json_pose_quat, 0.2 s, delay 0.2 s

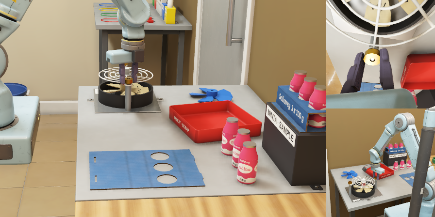R 459 159 103, 0 0 -100, 93 38 0, 27. Base. Camera 319 -1387 572, 14 93 -34, 99 -14 4
{"arm": {"position": [0.459, 0.159, 0.103], "rotation": [0.002, -0.558, -0.830, 0.000], "gripper": 0.027}, "base": [0.000, 0.000, 0.000]}

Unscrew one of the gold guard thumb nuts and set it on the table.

{"arm": {"position": [0.452, 0.166, 0.105], "rotation": [0.002, -0.118, -0.993, -0.002], "gripper": 0.013}}
